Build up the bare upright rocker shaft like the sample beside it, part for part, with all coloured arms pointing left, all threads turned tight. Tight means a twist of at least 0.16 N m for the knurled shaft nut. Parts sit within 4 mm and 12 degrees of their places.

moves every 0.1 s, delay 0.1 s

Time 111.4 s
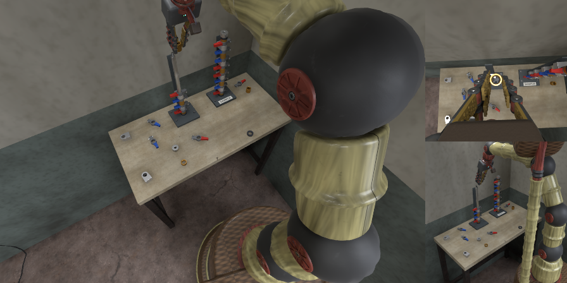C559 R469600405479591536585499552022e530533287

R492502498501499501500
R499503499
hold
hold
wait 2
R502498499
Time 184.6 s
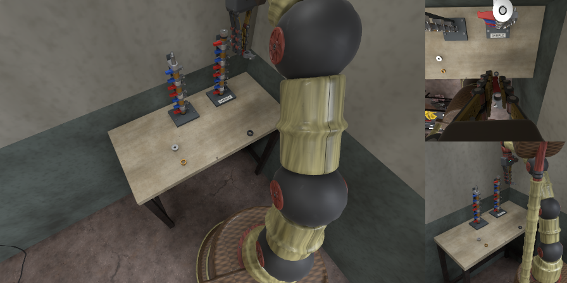C559 R520607409508599490579499561013e534542315

R457483466501461503500
R455486470501461503500
R453489473501461504500
R451491477501461505500
R449492481501461505500
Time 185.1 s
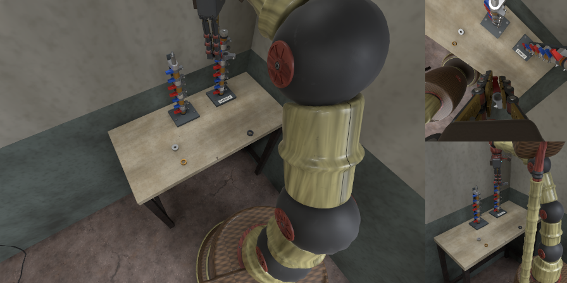C559 R498600393508600498522500598013e530535298

R447495485500462505500
R445497490499466504500
R447498496499474504500
R453499502499482503500
R467500506500490502500
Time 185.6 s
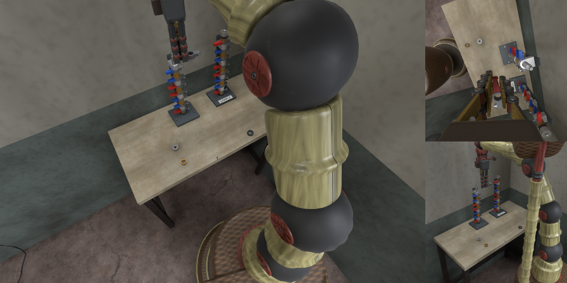C559 R471599388502600500466500594013e523535296

R480499509500495501500
R492498507
hold
hold
hold
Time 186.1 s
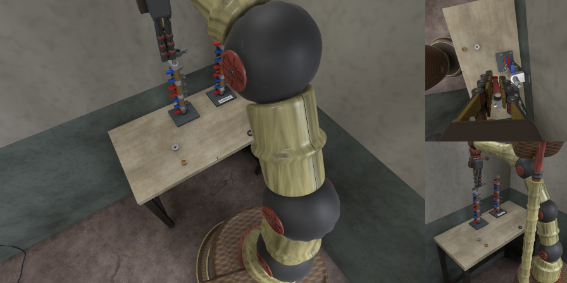C559 R463599390501600500460500592013e518538302

hold
hold
hold
R503498500
hold
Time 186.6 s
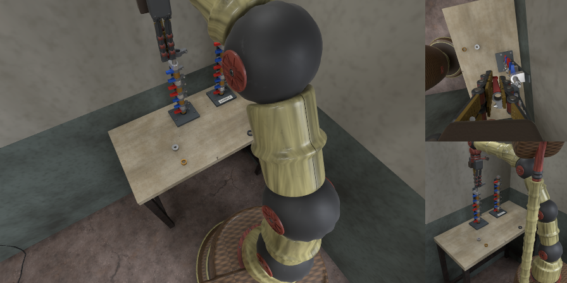C559 R463599391501600500460500592013e518538302

hold
R502499499
hold
hold
R498498506
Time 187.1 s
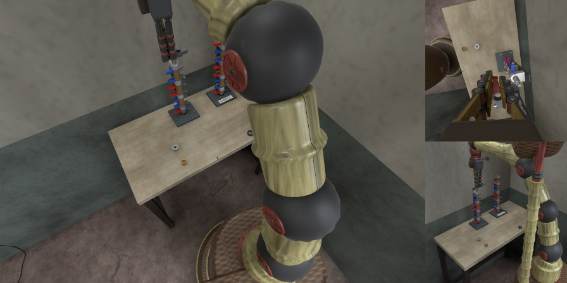C559 R464600391501600500460500592013e518538302

R494498514
R490500521
R488502522
R489502519
R492503514
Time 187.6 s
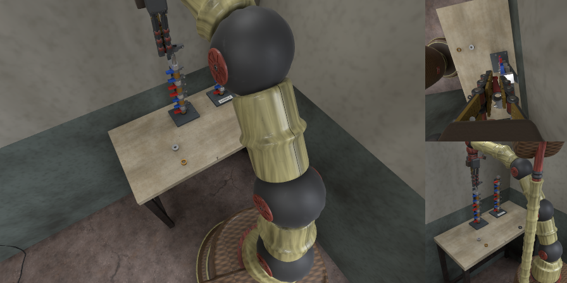C559 R459600399501600499460501592013e513543309

R496503508
R499503504
hold
hold
hold
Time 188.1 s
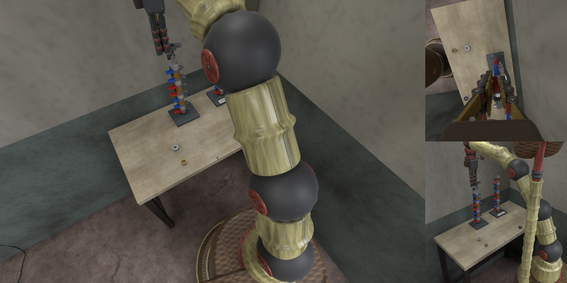C559 R457602402501600500460500592013e511546314

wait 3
R501498498
hold
hold
R502498499
hold
hold
R501502499
R501507499
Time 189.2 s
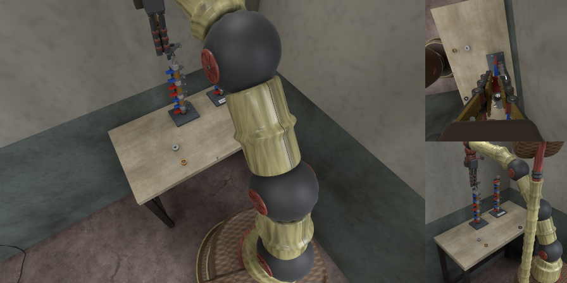C559 R457602402501600500460500592013e511546313

R502511499
R502511499
R502509499
R501507499
R501504499
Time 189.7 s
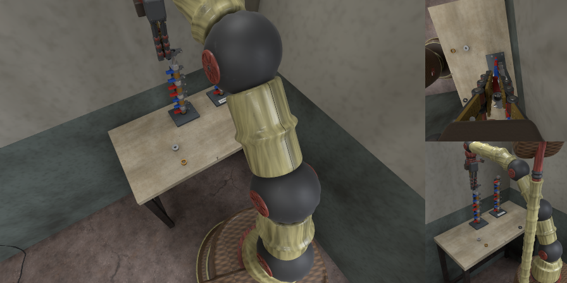C559 R457608402501600500460500592013e511546313

hold
hold
hold
hold
R502500499500500501500
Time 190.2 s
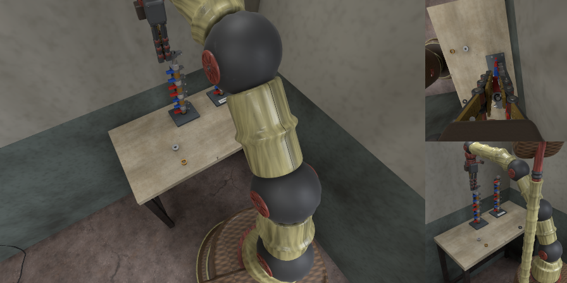C559 R457609402500600500460500592013e511546313

R502502499500500502500
R502505499499500503500
R502506499
R502509499
R502509499500500500500
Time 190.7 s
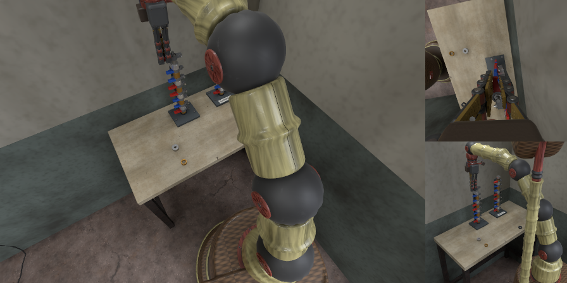C559 R457612402497600499460500592013e512546313

R502507499
R502503499500500501510
R502501499500500500508
R502500499
hold
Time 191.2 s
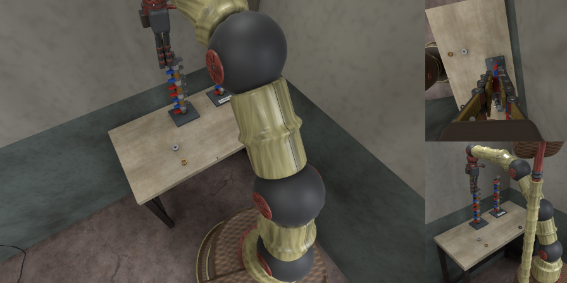C559 R457615402496600498460500592013e513546313

R501499499
hold
hold
hold
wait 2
R493490494
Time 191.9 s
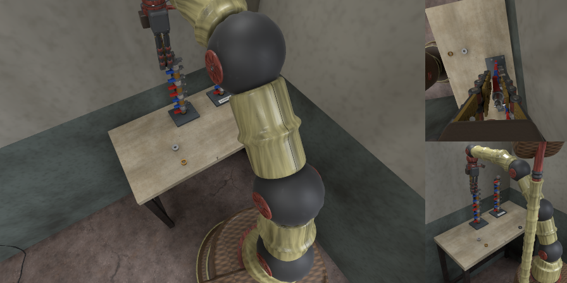C559 R457616402497600498460500592021e512546313

R485482489
R482482483500502501500
R486492479500504501521
R494509471500510501500
R500524464500516501500
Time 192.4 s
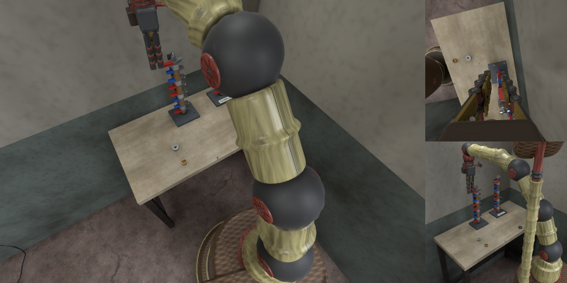C559 R450611395496600499463500593021e511545310

R507537458499524501500
R512543458499529501500
R515546458499532501500
R516546459500533501500
R518546459500533501500
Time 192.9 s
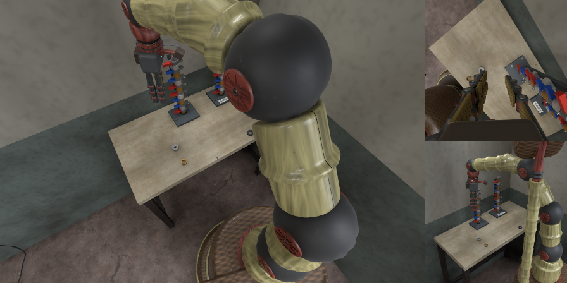C559 R455632375494600501508500600041e518538295

R519545459500533501500
R520545458500533502500
R521544458500533502500
R522544458500533501500
R521543460500533501500
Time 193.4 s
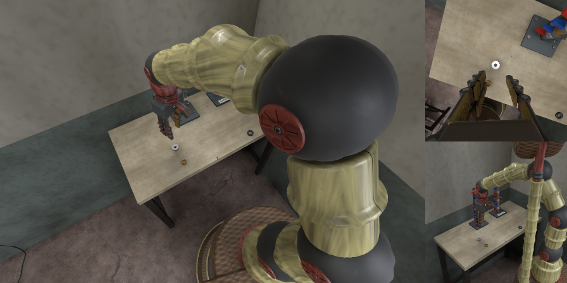C559 R464656355493600506561500579042e525535282

R517544466500527501500
R514542473500520501500
R508535484500510500500
R504526493500504500500
R501513499
